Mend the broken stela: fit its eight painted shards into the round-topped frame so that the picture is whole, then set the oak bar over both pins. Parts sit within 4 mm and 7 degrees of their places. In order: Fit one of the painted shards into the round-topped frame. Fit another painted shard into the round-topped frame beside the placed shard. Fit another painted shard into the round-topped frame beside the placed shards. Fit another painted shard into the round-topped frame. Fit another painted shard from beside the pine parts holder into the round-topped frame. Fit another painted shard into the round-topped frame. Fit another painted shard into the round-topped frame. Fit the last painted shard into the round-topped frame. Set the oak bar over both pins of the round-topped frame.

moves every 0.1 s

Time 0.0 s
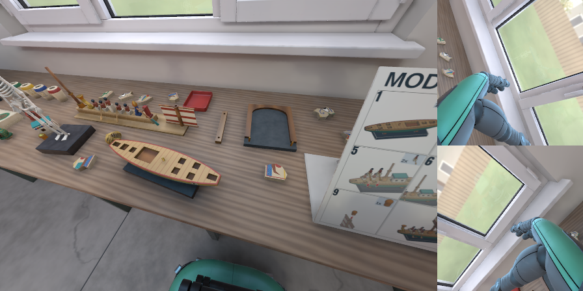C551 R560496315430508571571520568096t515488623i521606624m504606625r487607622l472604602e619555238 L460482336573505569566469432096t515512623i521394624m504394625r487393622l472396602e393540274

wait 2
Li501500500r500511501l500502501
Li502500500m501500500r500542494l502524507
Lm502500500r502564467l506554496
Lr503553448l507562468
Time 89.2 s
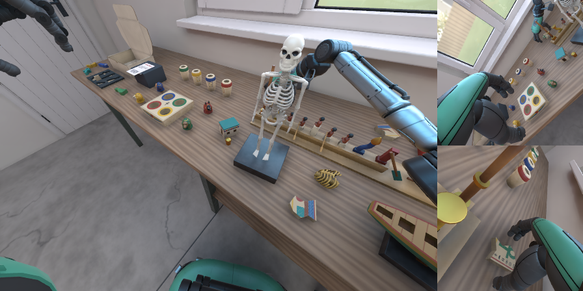C551 R557590373515597519423500564078t515501624i524593626m506593625r490540566l479539559e586553270 L433519309494594534429519433063t515492624i524414626m507414625r490460566l479461560e375535234

R501503499
R501503500
R500503500
R499503500
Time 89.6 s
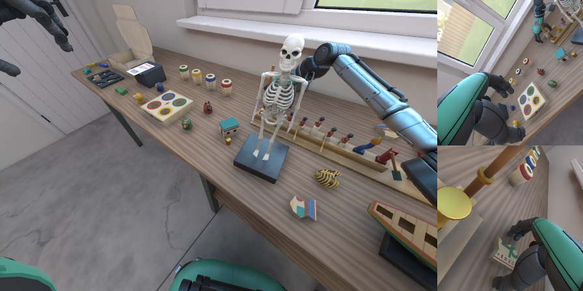C551 R557591373515597519423500564077t515501624i523593626m506593625r490540566l479539559e586554270 L433519309494594534429519433063t515492624i524414626m507414625r490460566l479461560e375535234

R500500500
hold
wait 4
R500498500t500505500i500498500m500497500
Rt500510500i500492500m500491500
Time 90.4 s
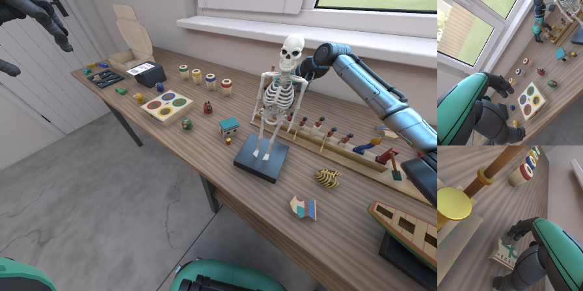C551 R557591373515597519423500564076t515501624i523593626m506593625r490540566l479539559e586554270 L433519309494594534429519433063t515492624i524414626m507414625r490460566l479461560e375535234

R500498500t500513500i500489500m500488500
Rt500513500i500489500m500488500
Rt500511500i500489500m500488500
Rt500510500i500488500m500488500
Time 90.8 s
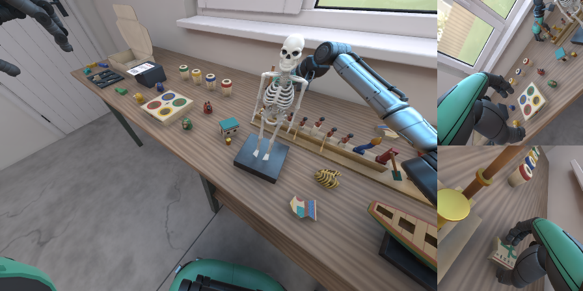C551 R557591373515597519423500564048t515516624i523580626m506578625r490540566l479539559e586553270 L433519309494594534429519433063t515492624i524414626m507414625r490460566l479461560e375535234

Rt500509500i500488500m500488500
Rt500509500i500487500
Rt500501500i500501500m500499499
Rt500506499i500502499m500498498r500501498l500501498
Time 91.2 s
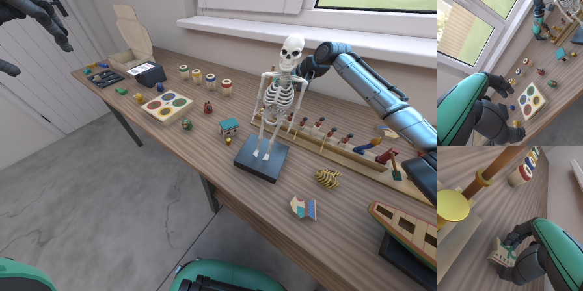C551 R557591373515597519423500564036t515519625i524569626m506572626r490540566l479539559e586553270 L433519309494594534429519433063t515492624i524414626m507414625r490460566l479461560e375535234

Rt500508498i499501499m500497498r500500497l500500497
Rt500506498l501500497
Rt500508498i500495499m500492498r500500497l501500498
Rt500508499r500500497l501501498
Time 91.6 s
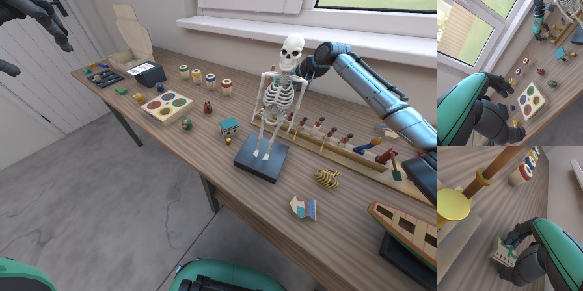C551 R557591373515597519423500564036t515521624i523570625m506573625r490540562l479539556e586553270 L433519309494594534429519433063t515492624i524414626m507414625r490460566l479461560e375535234

Ri500496499l500500498
Ri500498500r500500497l500500498
hold
Rm500494499r500501497l500501498
hold
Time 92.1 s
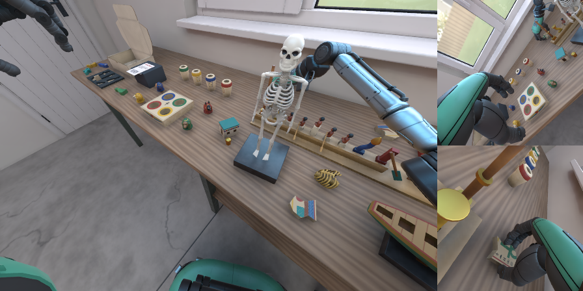C551 R557591373515597519423500564036t515520624i524569625m506572626r490540559l479540553e586553270 L433519309494594534429519433063t515492624i524414626m507414625r490460566l479461560e375535234

hold
R500494499
R500487499m500493498r500501499l500501499
R501475499502499500500
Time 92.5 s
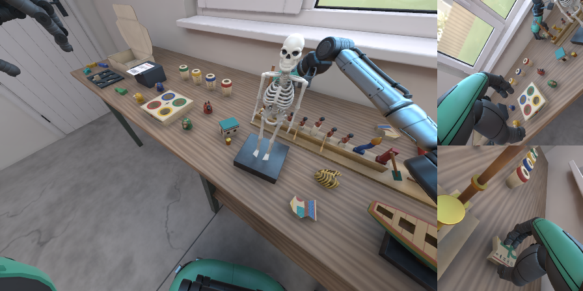C551 R557587373515597519423500564036t515520624i524570625m506573626r490541557l478541552e587553270 L433519309494594534429519433063t515492624i524414626m507414625r490460566l479461560e375535234

R504465499505498501500
R517462498511495503500t500510498i499497499r499501499
R531468496517493504500t500511498i499496499m500492498
R544483494518493503500t500512498
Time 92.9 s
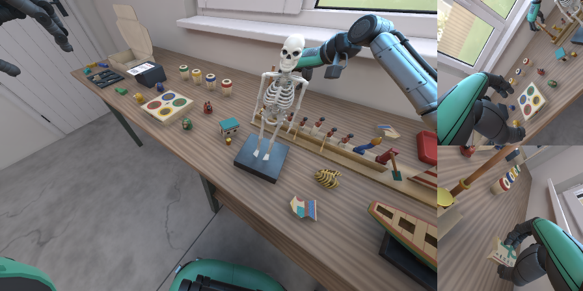C551 R566573373509592538418485556035t515521624i524569625m506572626r490542557l478541552e595552266 L433519309494594534429519433063t515492624i524414626m507414625r490460566l479461560e375535234

R550495493516493501500r500501499l500500499
R550501489509494498500
R547502482502495495500
R542502474498496494500e522496479
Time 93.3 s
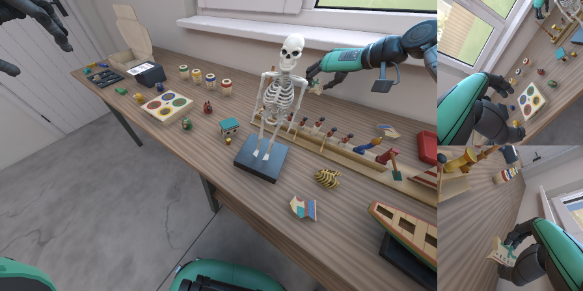C551 R584573368508587548414482548035t515521624i524569625m506572626r490543556l478541551e605556256 L433519309494594534429519433063t515492624i524414626m507414625r490460566l479461560e375535234

R537503466496496494500
R531503460494496495500
R526505458492496496500
R520513461485496499500
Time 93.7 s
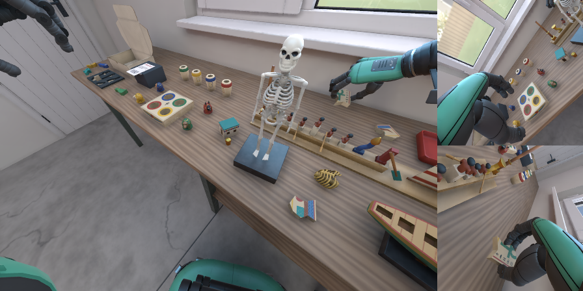C551 R599575352513590543410492543035t515521624i524569625m506572626r490543556l478541551e615555245 L433519309494594534429519433063t515492624i524414626m507414625r490460566l479461560e375535234

R515522467479496502500
R509525480483498503500
R503524492
R500516498497500500500t499510498i500497499
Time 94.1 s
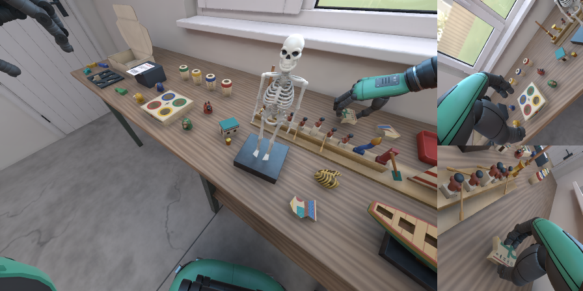C551 R603586342509597523409499541035t515521624i524569625m506572626r490543556l478541551e615556244 L433519309494594534429519433063t515492624i524414626m507414625r490460566l479461560e375535234

Rt499508499i500498500m500493498
hold
hold
hold
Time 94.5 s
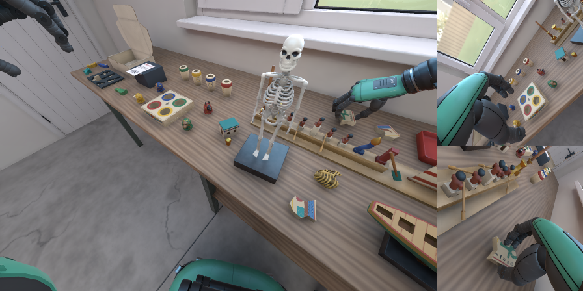C551 R603586342509597522409500541036t515520625i524569625m506572626r490543556l478541551e615556244 L433519309494594534429519433063t515492624i524414626m507414625r490460566l479461560e375535234

R500501500
R500503500
R500504500
R500504499
